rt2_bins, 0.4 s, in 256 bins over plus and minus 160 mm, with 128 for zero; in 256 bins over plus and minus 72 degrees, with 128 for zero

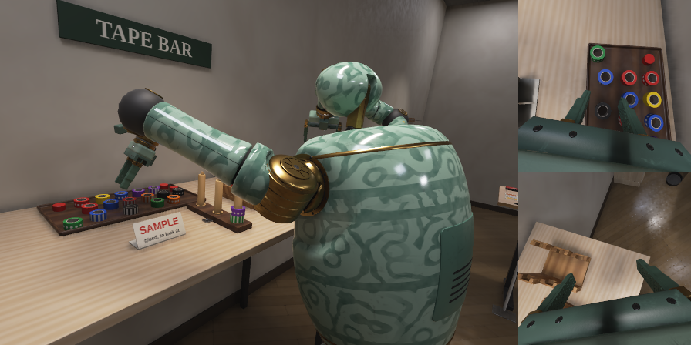R 489 -324 240, 32 -38 -87, -76 -65 0, 110. L 622 393 105, 1 50 -87, 100 -4 -1, 51. Base. Camera -220 602 345, 74 -64 -22, -64 -77 8

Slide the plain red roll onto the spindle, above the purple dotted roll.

0 128 128 128 128 128 128 0 168 175 110 128 129 131 138 128 128 128
